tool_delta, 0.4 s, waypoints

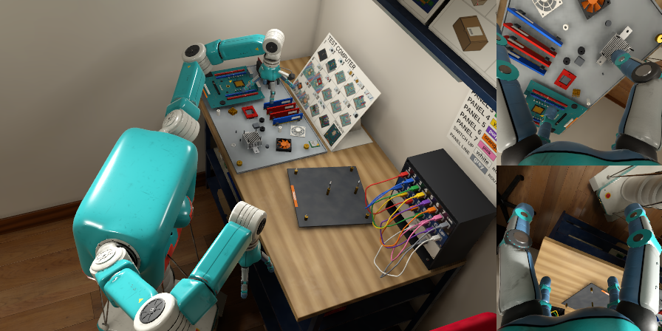R 47 1084 633, 0 100 0, -3 0 100, 126, tips 0 -73 123, 72 0 123, 0 72 123, -72 0 123. L 137 1116 1413, 0 100 0, 19 0 -98, 100, tips 0 57 123, 96 0 109, 0 -56 123, -96 0 109. Base. Camera 1326, 4 73 68, 100 -5 0

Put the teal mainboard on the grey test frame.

R500500500r500500500 L478350552501500479499t500500500i500500500m500500500r500500500 B500500500
